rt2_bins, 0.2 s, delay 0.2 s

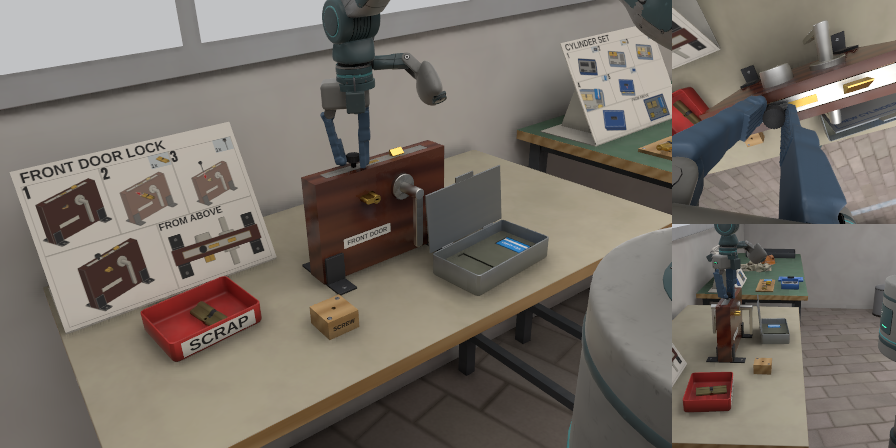R 728 -24 1005, 0 -1 -100, -55 -84 1, 23. Camera -143 516 1379, 79 -43 -44, -51 -86 -7

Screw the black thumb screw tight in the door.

0 127 132 128 129 127 35 254
